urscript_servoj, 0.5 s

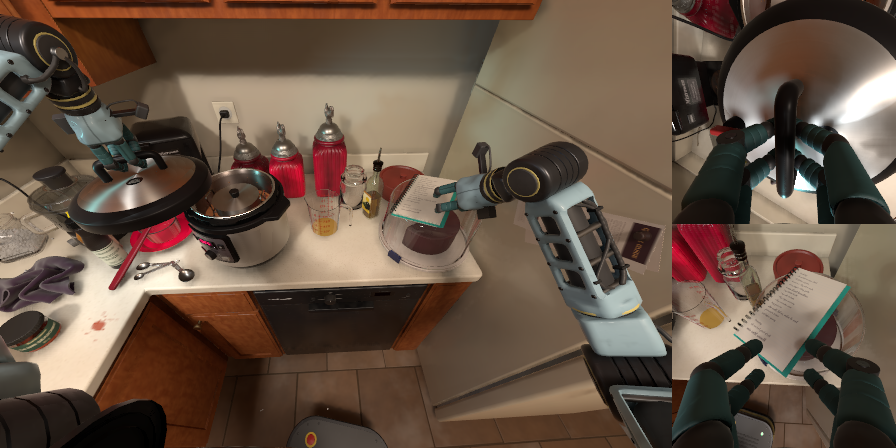R joints 47 33 -27 109 42 -94 112, 592 -175 286, 62 17 -76, 27 -96 0, 43, tips 19 -30 131, 19 30 131, -19 30 131, -19 -30 131. L joints 108 72 -83 73 -101 103 -145, 503 555 359, 21 15 -97, -77 -58 -26, 0, tips 18 5 130, 19 -4 129, -19 -4 129, -19 6 130. Torso joints 833. Base. Head 10 45. Camera 137 24 625, 69 12 -71, 17 -98 1
servoj([0.8214, 0.5698, -0.4643, 1.9063, 0.7277, -1.6332, 1.9486]) # right
rq_move(156) # right
set_thumb([0.019, -0.030, 0.131]) # right
set_index([0.019, 0.030, 0.131]) # right
set_middle([-0.019, 0.030, 0.131]) # right
set_ring([-0.019, -0.030, 0.131]) # right
servoj([1.8901, 1.2560, -1.4442, 1.2725, -1.7706, 1.7942, -2.5340]) # left
rq_move(255) # left
set_thumb([0.018, 0.005, 0.130]) # left
set_index([0.019, -0.004, 0.129]) # left
set_middle([-0.019, -0.004, 0.129]) # left
set_ring([-0.019, 0.006, 0.130]) # left
set_torso([0.833])
set_base([0.000, 0.000, 0.0000])
set_head([0.1758, 0.7848])

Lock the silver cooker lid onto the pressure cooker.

servoj([0.8177, 0.5730, -0.4613, 1.9104, 0.7290, -1.6328, 1.9489]) # right
servoj([1.8962, 1.2547, -1.4413, 1.2744, -1.7711, 1.8037, -2.5333]) # left
set_thumb([0.018, -0.016, 0.118]) # left
set_index([0.019, 0.026, 0.107]) # left
set_middle([-0.019, 0.026, 0.106]) # left
set_ring([-0.019, -0.027, 0.104]) # left
set_base([0.000, -0.001, -0.0008])
set_head([0.1736, 0.7851])
